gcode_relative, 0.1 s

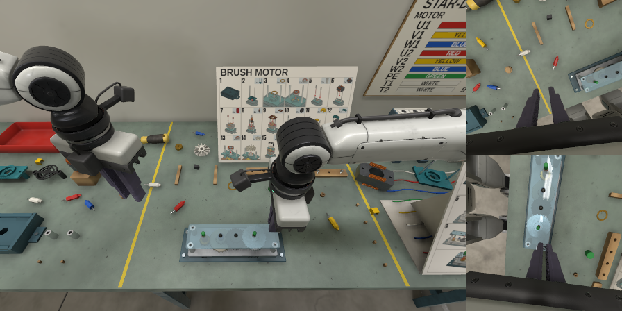R 342 -95 77, 0 -1 -100, 100 0 0, 8. L 379 219 151, 0 0 -100, -25 -97 0, 22. Base. Head 0 48. Camera 148 0 529, 67 0 -74, 0 -100 0

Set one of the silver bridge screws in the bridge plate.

T1 G91 G1 X0.0 Y0.0 Z0.0 A0.0 B0.0 C0.0 S17.6
